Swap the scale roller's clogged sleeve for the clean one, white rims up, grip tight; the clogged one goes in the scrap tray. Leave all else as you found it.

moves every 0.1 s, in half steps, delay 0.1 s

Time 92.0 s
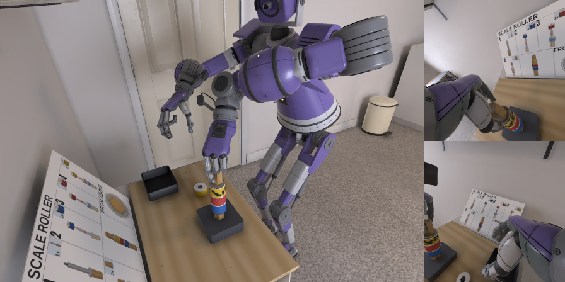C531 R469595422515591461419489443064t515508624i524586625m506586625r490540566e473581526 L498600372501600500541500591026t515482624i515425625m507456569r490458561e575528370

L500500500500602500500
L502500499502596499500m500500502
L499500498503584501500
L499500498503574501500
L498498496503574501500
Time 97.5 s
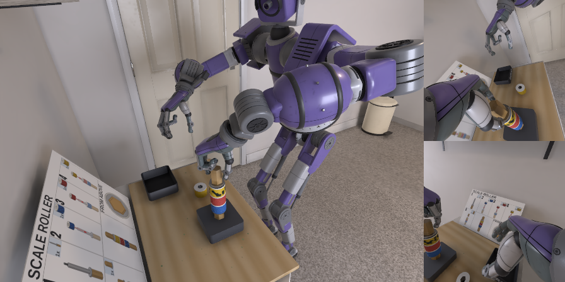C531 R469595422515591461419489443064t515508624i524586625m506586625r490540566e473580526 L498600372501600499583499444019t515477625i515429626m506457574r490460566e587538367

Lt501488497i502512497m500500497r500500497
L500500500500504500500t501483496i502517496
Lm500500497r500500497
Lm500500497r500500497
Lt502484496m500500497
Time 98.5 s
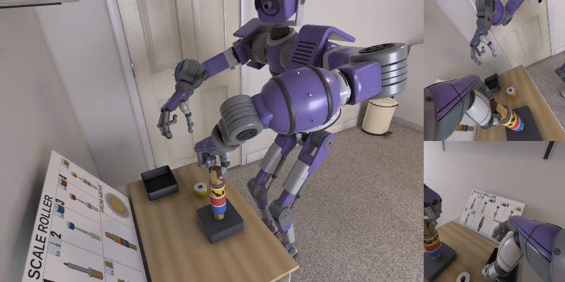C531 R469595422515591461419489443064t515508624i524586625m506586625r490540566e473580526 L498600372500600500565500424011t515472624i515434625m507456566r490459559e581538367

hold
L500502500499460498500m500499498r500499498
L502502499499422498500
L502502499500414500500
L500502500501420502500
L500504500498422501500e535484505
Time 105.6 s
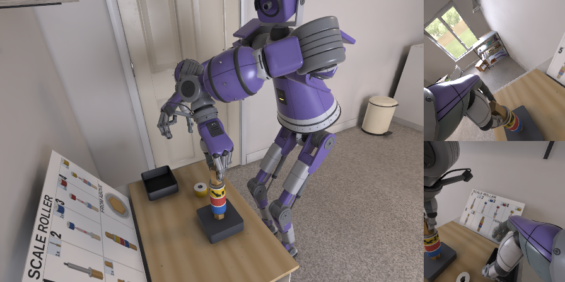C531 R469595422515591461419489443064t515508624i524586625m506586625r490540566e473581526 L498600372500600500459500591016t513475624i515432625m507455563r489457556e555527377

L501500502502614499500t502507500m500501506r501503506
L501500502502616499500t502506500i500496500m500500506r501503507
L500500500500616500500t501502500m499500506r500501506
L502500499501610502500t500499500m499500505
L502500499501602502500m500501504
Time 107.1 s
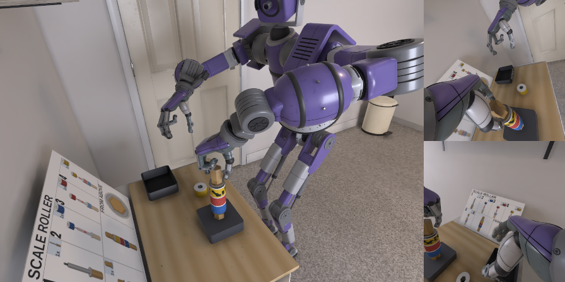C531 R469595422515591461419489443064t515508624i524586625m506586625r490540566e473581526 L498600372501600499585499447021t515478624i515428625m506456574r490460566e588537367

L498500501501528502500t500497499i500504499m500500499r500500499
Lt501491497i502509497m500500497r500500497
Lt501482495i502517495
Lt501484496m500500497r500500497
L500500500499492498500m500500497r500500497
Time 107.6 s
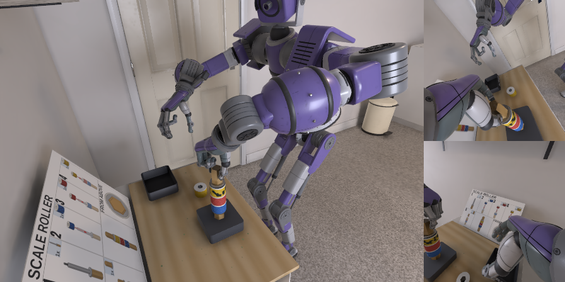C531 R469595422515591461419489443064t515508624i524586625m506586625r490540566e473581526 L498600372499600500565501424012t515472623i516434624m506456571r490460564e581538367

L500500500499460498500i502515496m500500497
L502500499499426498500m500500497r500500497
L502500499500416500500m500500497r500499497
L500500500501420502500
L500500500500422500500t503486496m500500497r500499498e533480506
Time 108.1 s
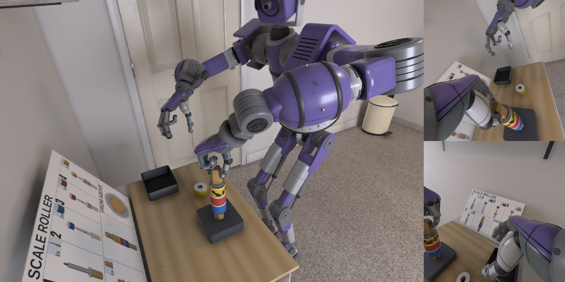C531 R469595422515591461419489443064t515508624i524586625m506586625r490540566e473581526 L498600372501600500590499457011t514471623i516434625m506456567r490460559e589536367

L501500502500424500500
L501502502500424500500m500499497r500499498e504480505
L501502502500424500500e496500500
L500502500500416500500e481518495
L499500498500406500500
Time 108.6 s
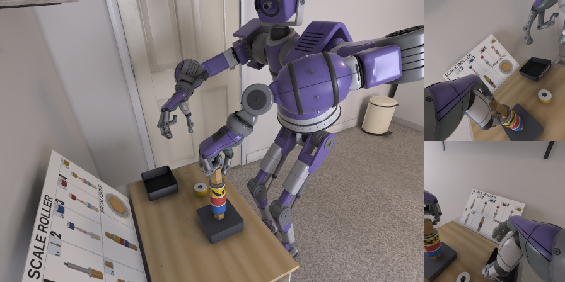C531 R469595422515591461419489443064t515508624i524586625m506586625r490540566e473580526 L498600372501600500597499524012t515472623i516434625m506455563r490458556e593532368

L497500499498396501500e430482504
L497500499497388499500
L498500501499384498500
L497500499499384498500
L497500499499382498500e390488531
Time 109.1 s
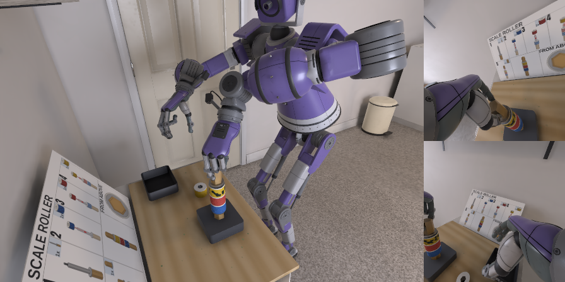C531 R469595422515591461419489443064t515508624i524586625m506586625r490540566e473580526 L498600372500600501539499592012t515472624i516434625m506455563r490458556e576528370

L498500501499382498500
L498502501499388498500
L498502501499394498500t504485496i502513496r500499500
L498500501501430497500t502493499i501506499
L500502500501478497500t501500500i499500500r500501500
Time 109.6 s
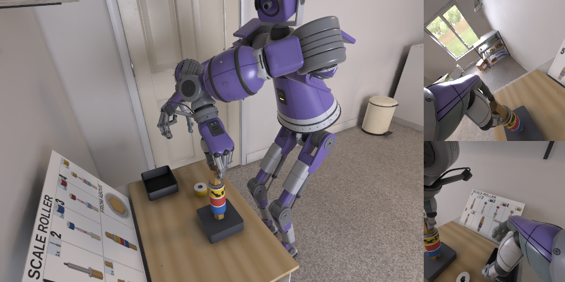C531 R469595422515591461419489443064t515508624i524586625m506586625r490540566e473580526 L498600372499600500442500581012t514472624i516434625m506455563r490458556e552527378

L500502500501518497500t500501500i500499500r500501500
L501502502501546497500t501502500i500499500
L501500502502572499500t500502500i500498500
L500500500500596500500t500503500i500497500
L502500499500610500500t501505500i500495500m500501505r500501504
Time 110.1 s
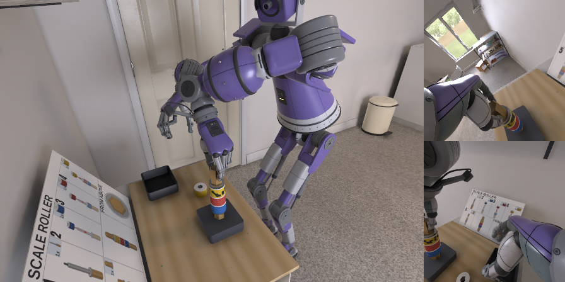C531 R469595422515591461419489443064t515508624i524586625m506586625r490540566e473580526 L498600372500600500459500591016t514475624i515432625m506455563r490458556e555526377

L503500501500612500500t501506500i500495500m500502507r500501505
L501500502503612501500t501505500i500496500m500502508r500502506
L500500500503614501500t500502500m500500506r500501506
L500500500500612500500m500499504e608540478
L502500499501608502500m500499503r500500503
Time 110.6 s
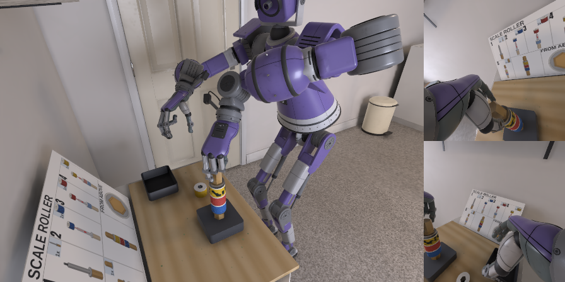C531 R469595422515591461419489443064t515508624i524586625m506586625r490540566e473580526 L498600372501600500555499584025t515482624i515426625m506457571r490460563e579528369

L502500499501598502500
L499500498503586501500
L498500496502580499500
L498498496501576502500
L498500496501576502500
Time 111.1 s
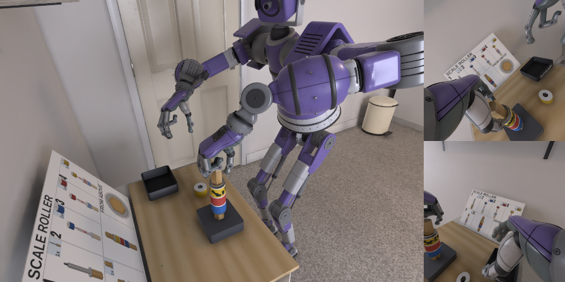C531 R469595422515591461419489443064t515508624i524586625m506586625r490540566e473580526 L498600373501600500598499520025t515481624i515426625m506456574r490460566e594534368

L499500498502576499500e484524494
L499500498500580500500t500496500i499503500
L499500498500594500500t500491500i499508500e448524494
L498498501501592502500t500489500i500511500
L499500503503556501500t500499500i500501500
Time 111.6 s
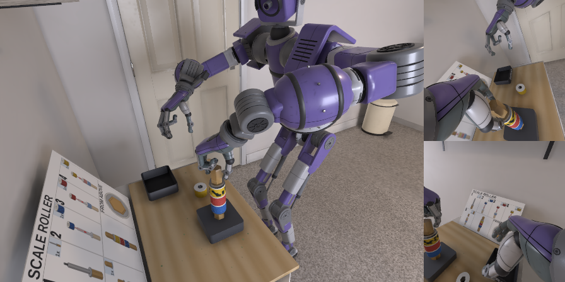C531 R469595422515591461419489443064t515508624i524586625m506586625r490540566e473581526 L498600372500600499582499443021t515478624i515428625m506456574r490460566e587539366

L498498501500522500500t501496499i502505499m500500499r500499499
Lt501490497i502510497m500500497r500500497
L502500499500500500500t501484496i502516496
Lt501490498i501510498m500500497r500500497
L500500500m500500497r500500497
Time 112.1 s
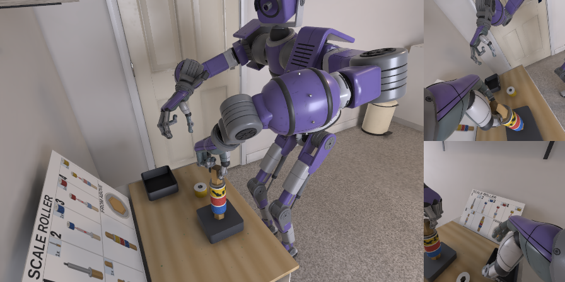C531 R469595422515591461419489443064t515508624i524586625m506586625r490540566e473581525 L498600372500600500565500424012t515472623i516434625m506456572r490460563e582540366

Lm500500497
Lm500500497r500500497
L500500500499472498500t501491498m500500497r500499497
L502500499499434498500
L504498498500414500500t502490498i501511497m500500497r500499498
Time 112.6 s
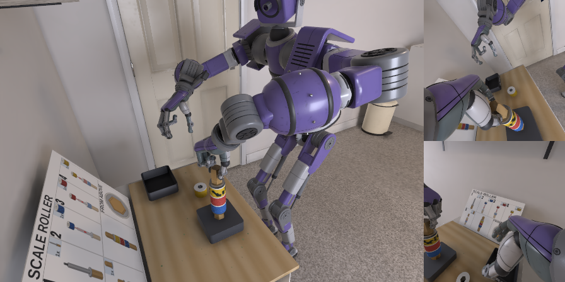C531 R469595422515591461419489443064t515508624i524586625m506586625r490540566e473581525 L498600372500600500570500429012t515472624i516433625m507456567r490460559e583540366

L502498499500416500500t502489497i501512496m500500497r500499498
L500500500500420500500t502487497i501514496
L499500503498422501500t502486496m500499498r500499499
L499498503501422502500i502514496r500499499
L501498502501422502500e496490502
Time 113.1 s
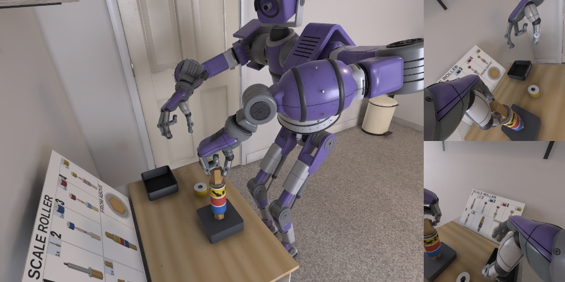C531 R469595422515591461419489443064t515508624i524586625m506586625r490540566e473581525 L498600372501600500600499495012t515472624i515434625m507456563r490458556e594536367

L500500500500414500500e478496499
L497498499498406501500
L498498501498398501500
L498498501498388501500
L497498499500384500500e393466519
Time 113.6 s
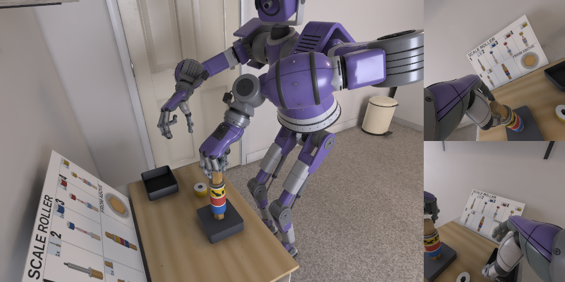C531 R469595422515591461419489443064t515508624i524586625m506586625r490540566e473580526 L498600372500600500574500568012t514472624i516434625m507455563r490457555e587532368

L497498499499384498500
L500498500499384498500
L498498501499384498500e401494533
L499498503499390498500
L501498502501394497500
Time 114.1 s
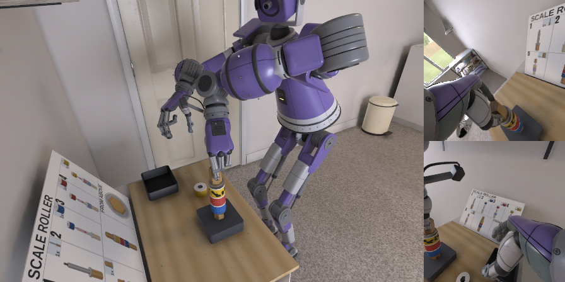C531 R469595422515591461419489443064t515508624i524586625m506586625r490540566e473580526 L498599372499600500479500598013t515472624i516434625m507455563r490457555e560526374

L501498502501420497500
L499500503501460497500
hold
L501500502
hold
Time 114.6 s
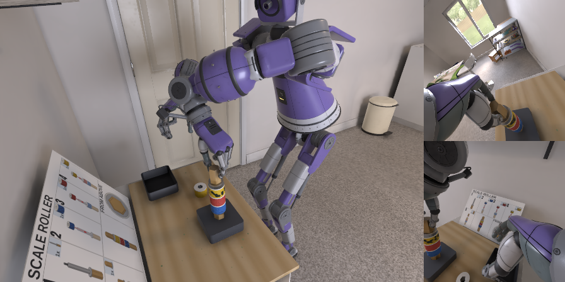C531 R469595422515591461419489443064t515508624i524586625m506586625r490540566e473580526 L498599372500600500430500571013t515472624i515434625m507455563r490457555e550528379

hold
hold
hold
L500498500
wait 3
L500480500e506498498
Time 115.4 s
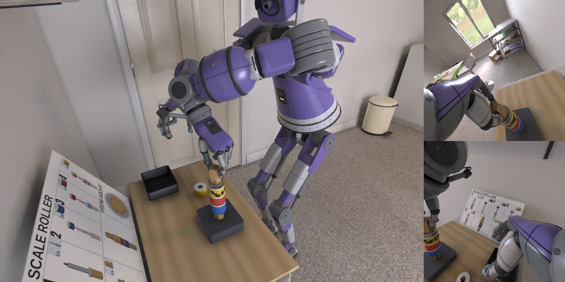C531 R469595422515591461419489443064t515508624i524586625m506586625r490540566e473580526 L498599372500600500430500572013t515472624i515434625m507455563r490457555e550528379

L501464497498504501500
L505468491496518502500
L510484483492534501500
L516496471487552501500
L519500464484564503500
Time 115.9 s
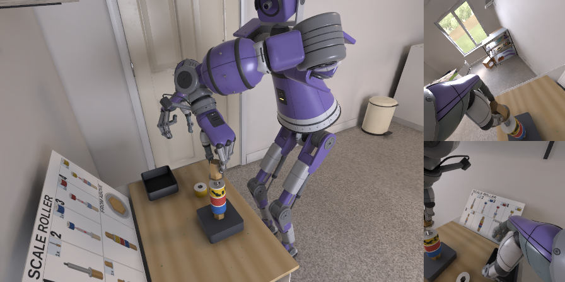C531 R469595422515591461419489443064t515508624i524586625m506586625r490540566e473580526 L499593370499600496444503583013t515472624i515434625m507455563r490457555e554525378

L522502460483572505500
R503500497 L522504460483576505500
R509502485 L521504458482578503500e614528467
R519504468501502497500 L523504458482576503500
R529504451500504496500 L525504457483576505500
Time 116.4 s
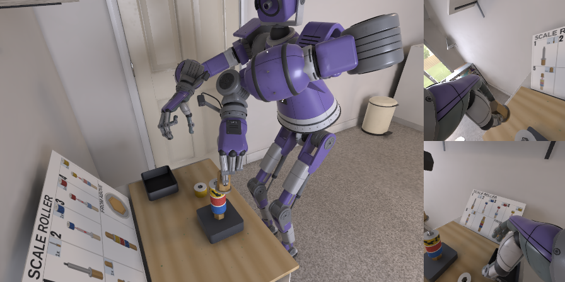C531 R470595420515591461419489443064t515508624i524586625m506586625r490540566e473580524 L503594360490598485500515599013t515472624i515434625m507455563r490457555e577527370

R536506437500506494500 L525506457483576505500
R541506428500506494500 L524504455483576505500
R546506424500506494500e511478424 L523504456483576505500
R544506429500506494500e506458432 L521506457483572505500
R539506434500506496500e512464436 L520506459484568504500
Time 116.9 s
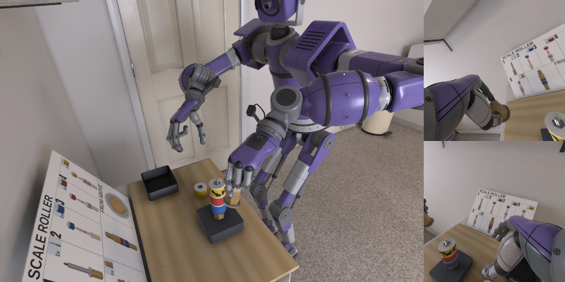C531 R480597402519590460415494447064t515508624i524586625m506586625r490540566e476579507 L509595348474595482566531568013t515472624i515434625m507455563r490457555e611547369

R535504440500506496500e522482439 L519502462487560505500
R530506448500504496500e521488448 L516502467489548505500
R528504453498504496500e516478456 L515500470489542505500
R527504456498504496500e515470459 L512500473491540504500
R527504456500504496500e517468458 L512502473491540504500
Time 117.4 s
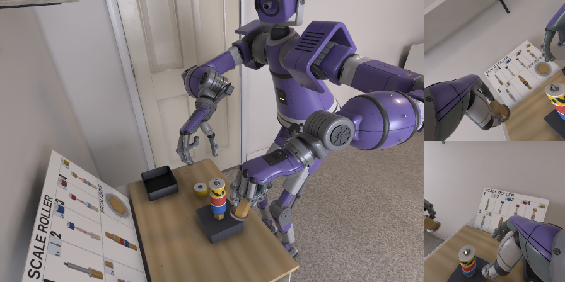C531 R489598387521589459413498451064t515508624i524586625m506586625r490540566e480572492 L513596339463592487588539526013t515472624i515434625m507455563r490457555e623559375

R524504459500502496500e519472462 L510500476491536504500
R520502465499502498500e515478470 L507500482493530503500
R512500477499502498500e511486480 L504498490494520502500e489488494
Re505494491 L503500497497510499500
hold
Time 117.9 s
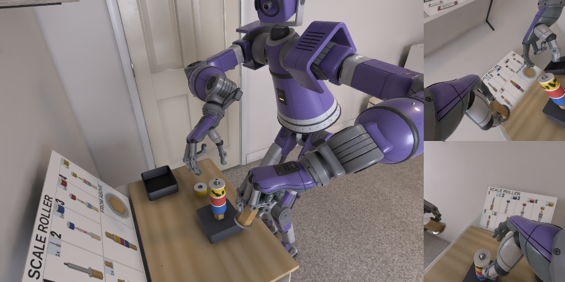C531 R494599379522588459412500453064t515508624i524586625m506586625r490540566e485566483 L515596335458590491591542501013t515472624i515434625m507455563r490457555e621558373

hold
hold
hold
R505518491t500505500i500495500m500495500e504498494
R510538483e510494487
R514548477i500495500e514488481
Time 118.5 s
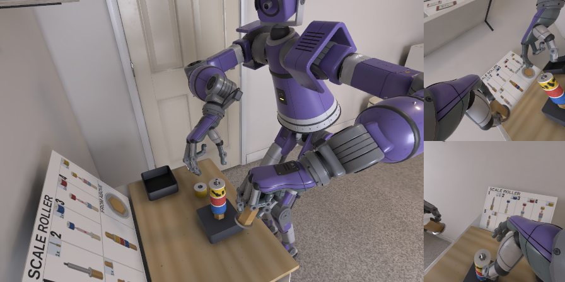C531 R494600378522588459412500453062t515508624i524586625m506585625r490540566e485565483 L515596335459591492591541500013t515472624i515434625m507455563r490457555e620557373

R514550477t500508500i500497500m500497500r500500499e517494480
R510542483t500501500r501500500
R507528486t500505500i500493500m500493500
R504514494t500509500i500489500m500489500r500500501
Rt501514498i499494499m500494498r500500499
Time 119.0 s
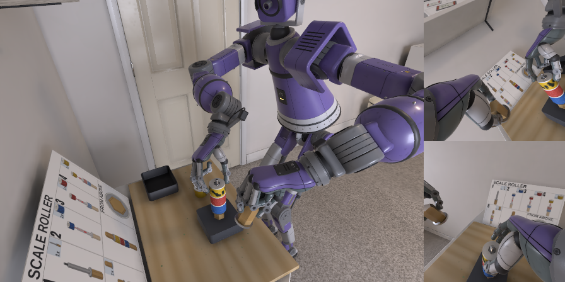C531 R497611373522588459412500453049t515515624i524579625m506579625r490540566e489565478 L515596335459591492591541500013t515472624i515434625m507455563r490457555e620557373

Rt502530492i499488497m500488496r500500497
Rt504541484i498483495m499482492
Rt503537486i498481495m499480493r500500497
Rt503538485i498479494m500477492r500500497
Rt503535487i498480495m500479493
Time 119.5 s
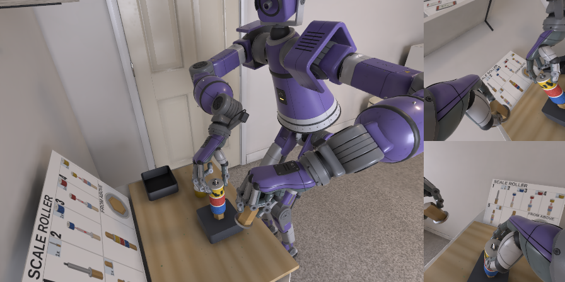C531 R497612373522588459412500453036t516523624i523573625m505575625r490540563e489566478 L515596335459591492591541500013t515472624i515434625m507455563r490457555e620557373

R499498498t501528491i499485497m500483495r500500497
R499496498t501522494i499490498m500487496r500500497
R500480500t500519495i499491498m500488497
R500462500t500517496i499492498m500489497r500501497
R500438500t500516497i499493499m500490498
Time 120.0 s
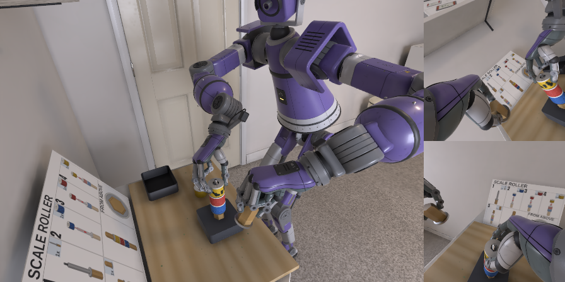C531 R497610373522588459412500453037t515522624i524572625m506574625r490540558e489565478 L515596335459591492591541500013t515472624i515434625m507455563r490457555e620557373

R497424503t501518496i499492499
R476436521500506500500t502522494i499491498m500488496r499502499
R451464544500512500500
R429490563500518500500
R416508574500522500500t502524494i498490498m499487496
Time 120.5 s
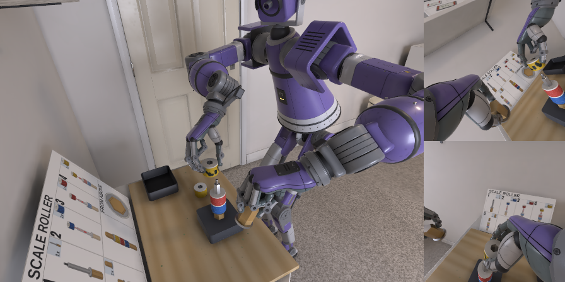C531 R492595377520588458410500457037t515521624i524572625m506574625r490543556e484557482 L515596335459591492591541500013t515472624i515434625m507455563r490457555e620557373

R412518579500524500500t502529491i498488497m499485495
R410524579500522500500i498487497
R413538576502522499500
R419552571502520499500
R425566564500518500500t501522494i499490498m500488496
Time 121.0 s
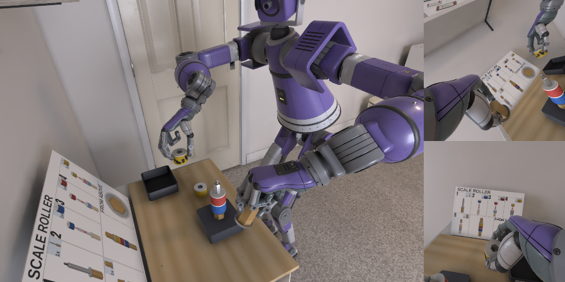C531 R469601397511588454403500476036t515522624i523572625m506574625r489543556e474559500 L515596335459591492591541500013t515472624i515434625m507455563r490457555e620557373

R432576559500514500500t501520495i499492498m500489497
R438576554500514500500t501519495
R442572553501514502500
R451560544501510502500 Lt500485496
R459550537500508500500
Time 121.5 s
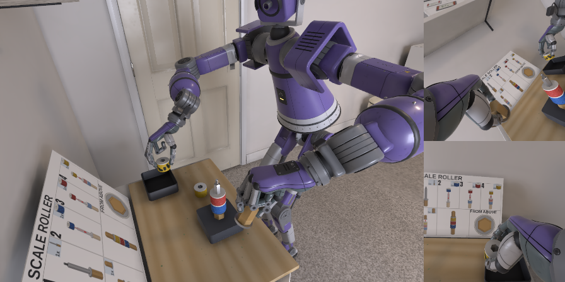C531 R451619413505588453401500490037t515521624i523572625m506574625r489543556e471569513 L515596335459591492591541500013t515472624i515434625m507455563r490457555e620557373

R468540527500508500500t501522494i499490498m500488496
R478530520500506500500t501523494
R488516512m500487496
hold
hold
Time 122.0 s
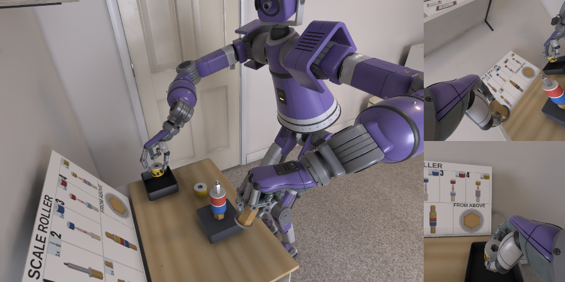C531 R444629420502588453400500495036t515522624i523572625m506574625r489543556e471573518 L515596335459591492591541500012t515472624i515434625m507455563r490457555e620557373

hold
hold
R496518500
R493538499
R494552500
R496552502
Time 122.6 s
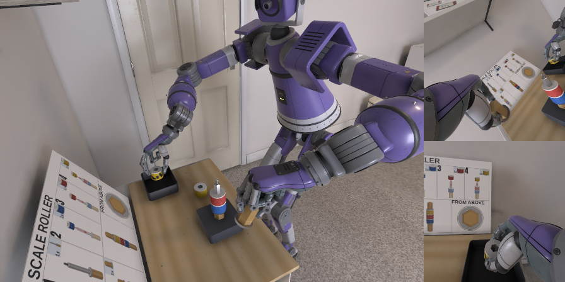C531 R443634420502588453400500495036t515522624i523572625m506574625r489543556e472575517 L515596335459591492591541500012t515472624i515434625m507455563r490457555e620557373

R498544501
R500534500t500517497i499493499m500491498
R500518500500502500500t500506499i500497499m500497499
R500508500t500499500i500501500m500501500
R500502500m500501500
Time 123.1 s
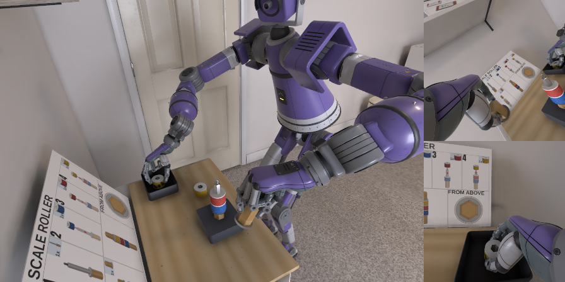C531 R442643420502588453400500496038t515520624i524572625m506574625r489543556e474580516 L515596335459591492591541500012t515472624i515434625m507455563r490457555e620557373

Rt500499500i500502500m500502500
Rt500498500i500503500m500502500
Rt500494500i500506500m500506500r500499502
Rt500493500i500506500r500499505
Rr501497506
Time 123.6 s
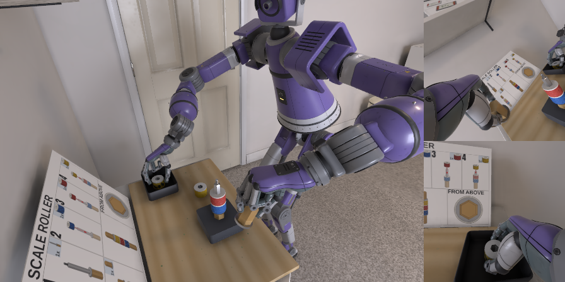C531 R442643420502588453400500496048t515516624i524578625m506579625r489542557e474580516 L515596335459591492591541500012t515472624i515434625m507455563r490457555e620557373

R500498500m501501500r501498507
R500484500
R500464500r500500504
R500442500
R503430501500498500500
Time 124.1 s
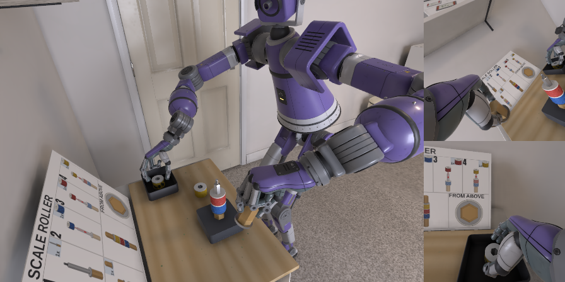C531 R442638420502588453400500496054t515512624i524581625m507582625r490540565e474578516 L515596335459591492591541500012t515472624i515434625m507455563r490457555e620557373

R526434495500492500500
R558454488502484499500t500499500i500502500m500501500
R586476483502474499500t500495500i500506500m500505500
R604494480502470499500
R604506480502470499500
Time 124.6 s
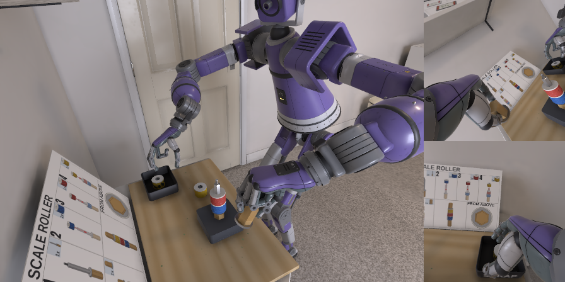C531 R453626418507589454401500485057t515511624i524583625m507583625r490540566e471572518 L515596335459591492591541500012t515472624i515434625m507455563r490457555e620557373

R596506481500472500500t500499500
R578508484500476500500
R564512486500480500500
R542520491502488499500
R520526496502494499500
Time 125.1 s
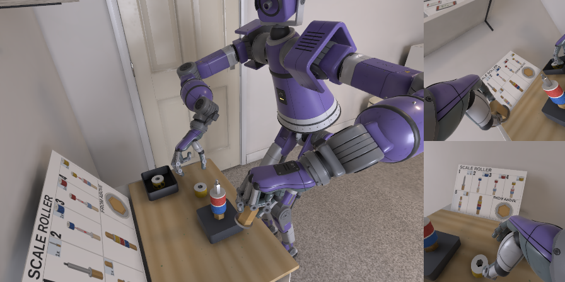C531 R478628413517589458408500462064t515507624i524586625m507586625r490540566e472574515 L515596335459591492591541500012t515472624i515434625m507455563r490457555e620557373

R506518500500498500500
R502508499
hold
hold
hold
R503518492t500505500i500494500m500495500
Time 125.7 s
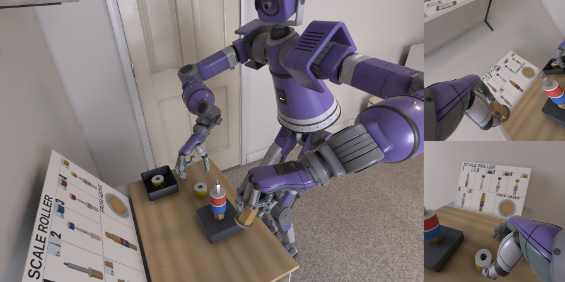C531 R479631412518589458408500460064t515507624i524586625m507586625r490540566e473577514 L515596335459591492591541500012t515472624i515434625m507455563r490457555e620557373

R506536484
R508548477t500501500i500499500m500499500
R508548477t501509499i500496500m500497499r500500499
R507542482t500502500i500498500m500498500r500500501
R505528487t500507500i500491500m500491500r500500501 Lt502485496
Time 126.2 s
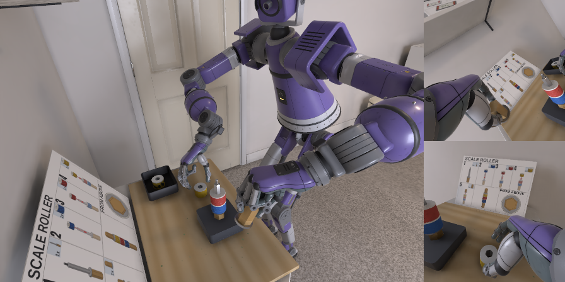C531 R481640408518589458408500460056t515512624i524582625m507583625r490540566e476582510 L515596335459591492591541500012t515472624i515434625m507455563r490457555e620557373

R502514495t500509500i500489500m500489500
Rt500510499i500496500m500496499r500500499
Rt502524494i499492498m499492497r500500497
Rt503537487i498486496m499486494
Rt503536487i498482496m499482494r500500497
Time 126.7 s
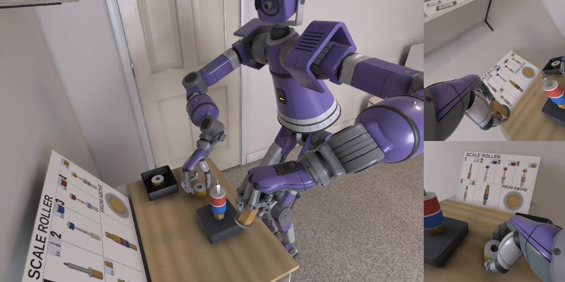C531 R481644407518589458408500460038t515521624i524574625m506575625r490540565e478584508 L515596335459591492591541500012t515472624i515434625m507455563r490457555e620557373

R499498498t503537487i498479495m500478493r500500497
R499494498t503537486i498478494r500500497
R500478500t503531490i498483496m500482495r500500497
R500458500t502524493i499488497m499487496r500500497
R502436495t502521495i499490498m499488497
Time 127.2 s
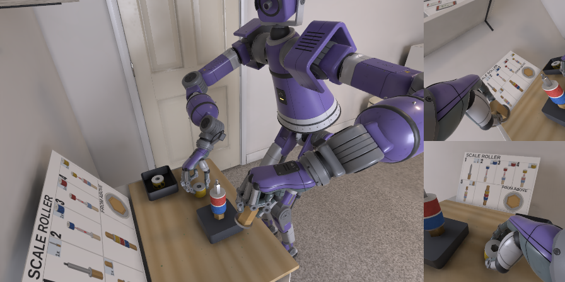C531 R481642407518589458408500460036t515522624i524572625m507574625r490540561e478583508 L515596335459591492591541500012t515472624i515434625m507455563r490457555e620557373

R507422486t501519495i499491498m500489497r500501497
R513410475500498500500t501518496m500490498
R519400462500496500500t501518496i499492499m500491498
R523396451500496500500r500501499
R525396446500496500500t501520495i499491498m500490497
